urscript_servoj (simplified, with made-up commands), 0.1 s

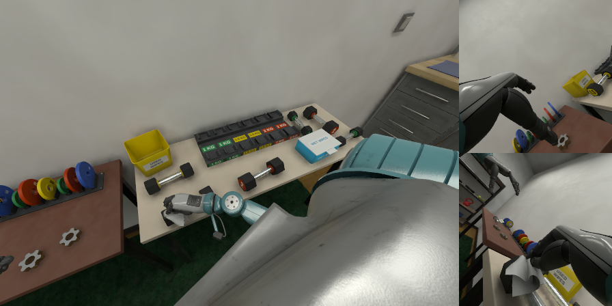R joints -12 12 -16 107 81 -22 -76, 407 -61 74, 54 46 -70, 53 46 71, 0, tips 10 42 124, 22 47 125, 3 53 128. L joints -22 59 -3 119 -2 11 50, 422 261 186, 61 -43 -67, -55 38 -74, 96, tips 15 12 123, 21 -106 124, 4 -106 125. Torso joints 368. Base. Head -43 49. Camera 106 -54 621, 48 -45 -75, -68 -73 0
right: servoj([-0.2031, 0.2175, -0.2860, 1.8757, 1.4084, -0.3886, -1.3215])
right: rq_move(255)
right: set_thumb([0.010, 0.042, 0.124])
right: set_index([0.022, 0.047, 0.125])
right: set_middle([0.003, 0.053, 0.128])
left: servoj([-0.3810, 1.0280, -0.0558, 2.0738, -0.0364, 0.1928, 0.8763])
left: rq_move(0)
left: set_thumb([0.015, 0.012, 0.123])
left: set_index([0.021, -0.106, 0.124])
left: set_middle([0.004, -0.106, 0.125])
set_torso([0.368])
set_base([0.000, 0.000, 0.0000])
set_head([-0.7510, 0.8516])

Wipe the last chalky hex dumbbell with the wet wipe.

right: servoj([-0.1500, 0.2195, -0.3495, 1.8230, 1.3929, -0.3341, -1.3016])
right: set_thumb([0.016, 0.059, 0.117])
right: set_index([0.019, 0.035, 0.119])
right: set_middle([0.004, 0.041, 0.121])
left: servoj([-0.3755, 1.0276, -0.0612, 2.0698, -0.0368, 0.1939, 0.8766])
